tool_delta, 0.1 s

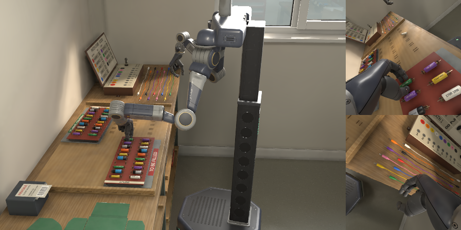R 37 830 2252, 41 90 -11, -88 43 22, 20, tips 15 30 124, 24 64 125, 6 64 125, -10 40 66, -21 39 59. L -224 914 1593, 0 100 1, -11 1 -99, 15, tips 14 -32 125, 23 -62 125, 6 -61 125, -10 -42 60, -22 -40 54. Base. Camera 965, 0 44 90, 100 1 0

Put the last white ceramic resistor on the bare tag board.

R500500500500500500499t500499500i500500500m500501500r500500500l500500500 L500500499500500500501t500500500i500499500m500499500r500500501l500501503 B500500500
